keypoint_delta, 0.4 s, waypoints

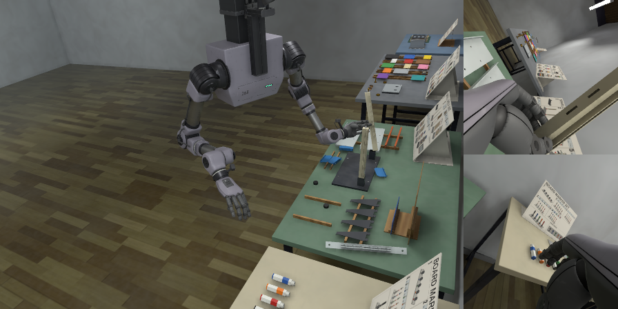R -68 870 1104, 4 96 -28, 59 -25 -77, 96, tips 15 -12 123, 26 105 124, 5 106 125, -16 106 122, -40 102 103. L 651 878 1770, 94 -20 -26, -30 -21 -93, 14, tips 14 -31 124, 22 -60 124, 5 -60 125, -12 -59 121, -30 -58 109. Base. Camera 1095, -5 49 87, 99 10 0

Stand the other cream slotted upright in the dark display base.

R500500500500501499501500500t500500500i500500500r500500500 L521486523491534472488519445t503471488i499514495m500512494r500504499l500500500 B500500500
